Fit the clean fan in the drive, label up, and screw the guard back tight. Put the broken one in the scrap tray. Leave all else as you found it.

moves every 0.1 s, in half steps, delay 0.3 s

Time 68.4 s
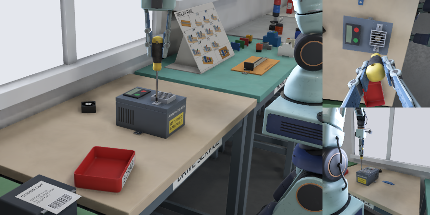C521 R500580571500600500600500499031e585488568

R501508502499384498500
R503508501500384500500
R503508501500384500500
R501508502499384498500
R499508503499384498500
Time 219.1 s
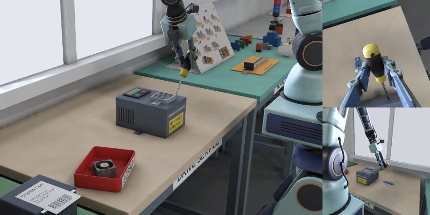C521 R525601617523589540586500450032e579490568

R470476452459500525500
R475482459465500520500
R481488467472500517500
R489494481483500510500
hold
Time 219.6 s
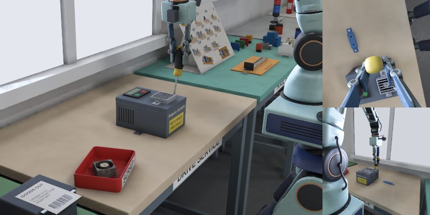C521 R517593604503600505586500450031e589487570

hold
R500500500498500501500
hold
hold
R507492510
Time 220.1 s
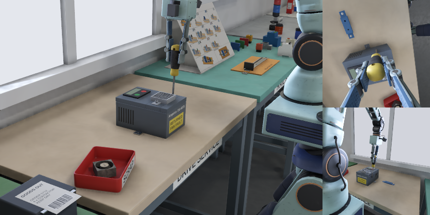C521 R514592600496600493587500450031e591487571

R513480523500494500500
R513450525508458499500
R509428516517418494500
R504440505514402496500
R500470500506400499500
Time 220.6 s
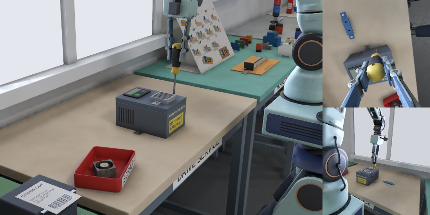C521 R516590602496600492588500452031e592486571

R499486503500398500500
R500486500500396500500
R500486500500400500500
R500488500500400500500
R500490500500398500500
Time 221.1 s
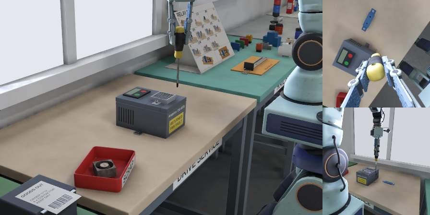C521 R517577604500600500593500537031e595486570

R500490500500396500500
R500490500500400500500
R500490500500400500500
R500492500500398500500
R500494500500396500500
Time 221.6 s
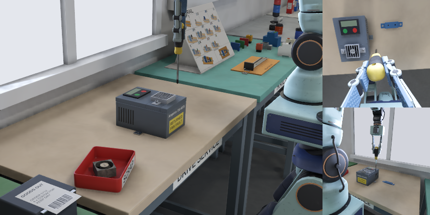C521 R517574604500600500523500597031e596485570

R500494500500398500500
R500494500500398500500
R500496500500398500500
R500498500500398500500
R500498500500398500500
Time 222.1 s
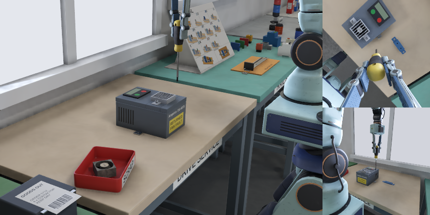C521 R517572604500600500433500574031e596485570

R500498500500406500500
R500498500500442500500
R500498500500480500500
hold
R500500500
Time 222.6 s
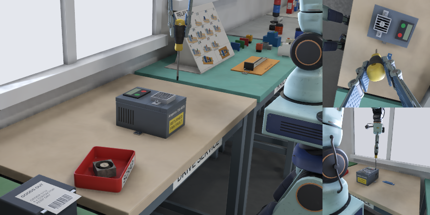C521 R517572604500600500401500489031e597485570

R498500496500500500500
R492500482
R482502464
R476506456
R476508456
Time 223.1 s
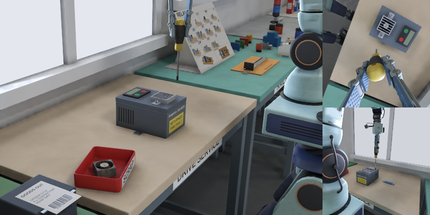C521 R517572603500600500402500480031e597485570

R479512463
R485514472
R490514483498500501500
R497512493
R499508498
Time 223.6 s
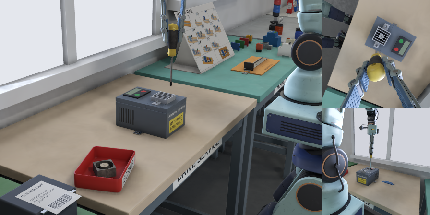C521 R511574593500600501402501480031e594486570

hold
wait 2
R501502502
R501506502
R501508502
R500510500
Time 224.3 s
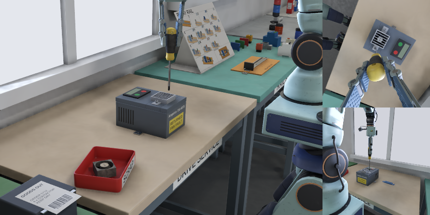C521 R510576591500600500402500480031e593486570

R500510500
R500508500
R500508500
R500510500
R500500500
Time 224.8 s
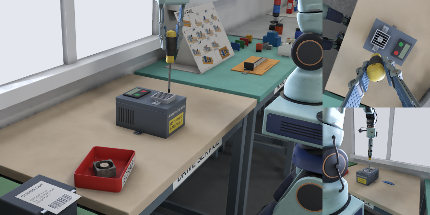C521 R510579591500600500402500480031e592486570

hold
hold
hold
hold
hold
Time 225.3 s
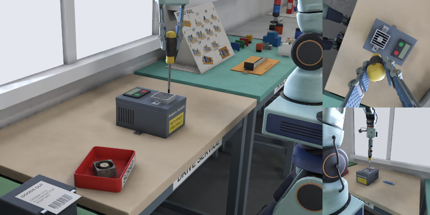C521 R510579591500600500402500480031e592486570

R502496499
R502494499
R501496497
R503502497
R503510497
R502514499
R500510500
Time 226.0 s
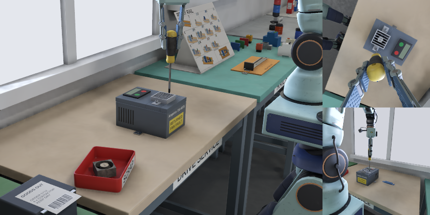C521 R510578591500600500402500480031e593486570

hold
hold
R498508501500524500500
R498510501500550500500
R498510501500560500500
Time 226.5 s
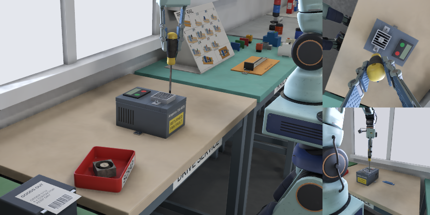C521 R511580591500600500402500480031e593486570

R498510501500562500500
R496510502500562500500
R497510503500562500500
R497510503500562500500
R499510503501562502500
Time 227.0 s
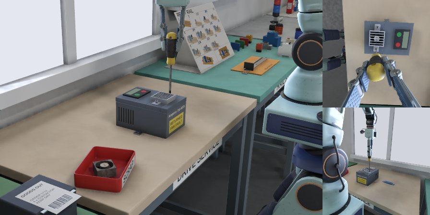C521 R511580591500600500404500526031e592486570

R498510501503562501500
R497510503503562501500
R497510503501560502500
R498510505501562502500
R499508503503562501500
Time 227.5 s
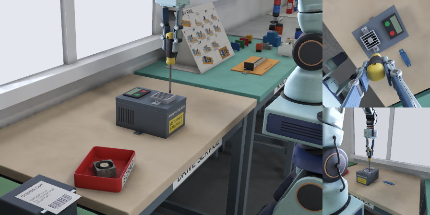C521 R510580591501600500434501575031e592486570

R497508503502562499500
R498508505503564501500
R500508504503564501500
R500508504503564501500
R500508504503562501500
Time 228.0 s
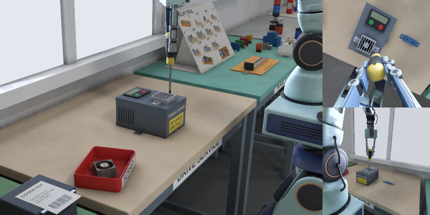C521 R510580591501600499484501599031e591486569

R500508504502548499500
R502508504502534499500
R501508502502528499500
R501508502502526499500
R501508502500526500500
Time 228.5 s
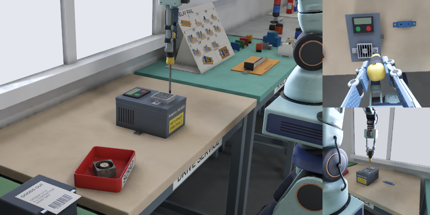C521 R510580592500600499532500595031e591486569

R502508504500526500500
R501508502500526500500
R499508503502526499500
R499508503502526499500
R501508502500526500500
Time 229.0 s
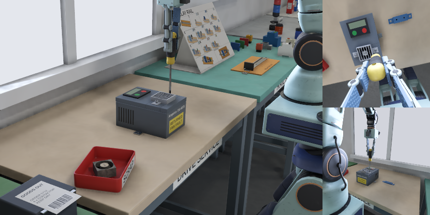C521 R511580592500600499549501587031e592486569

R501508502500528500500
R498500501500498500500
R498500501
hold
hold
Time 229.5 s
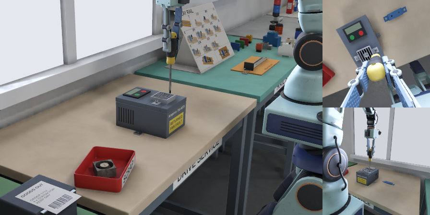C521 R511580592500600499563501578031e592486568

hold
R501492502
R501482502502494499500
R500472500502458499500
R497470497500418500500
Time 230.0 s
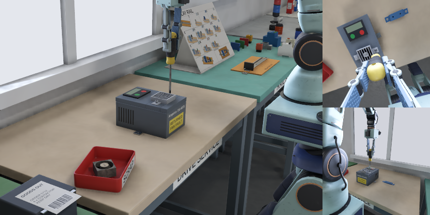C521 R510580592500600499559501581031e592486569

R491480489500402500500
R487494477500398500500
R478500462500398500500
R473500451500398500500
R470500443500398500500
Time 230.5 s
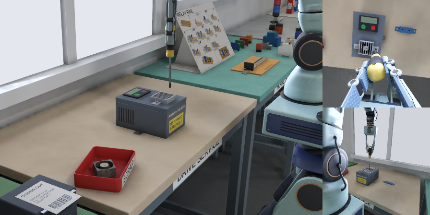C521 R509574590500600500503500600031e593486568

R469500441498398501500
R475500450498400501500
R481502463498400501500
R490508478498398501500
R499514492500398500500
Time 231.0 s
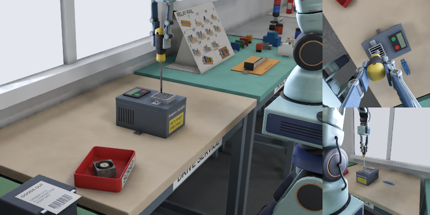C521 R502574576500600500419500558031e588487568

R504516498500398500500
R504516498500406500500
R500516500500442500500
R501518502
R500514500
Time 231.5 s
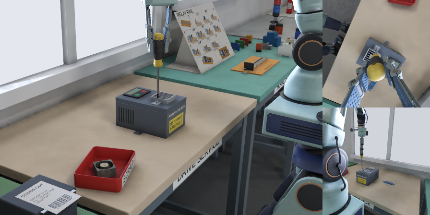C521 R500577572500600500406500467031e586488569

R500514500500500500500
hold
hold
R500506500
R500498500
R502496499
